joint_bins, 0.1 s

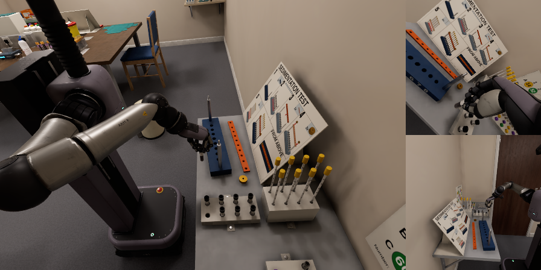R joints 146 73 42 137 -110 -66 65, 423 -184 981, 0 -1 -100, 100 0 0, 7, tips 13 30 104, 21 49 106, 5 51 105, -8 36 47. Torso joints 737. Base. Camera 470 -620 1437, -6 74 -67, 100 -1 -9

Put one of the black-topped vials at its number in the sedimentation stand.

118 106 134 121 126 133 146 0 128 128 128 128 127 127 128 128 128 128 128 128 128 128 128 128
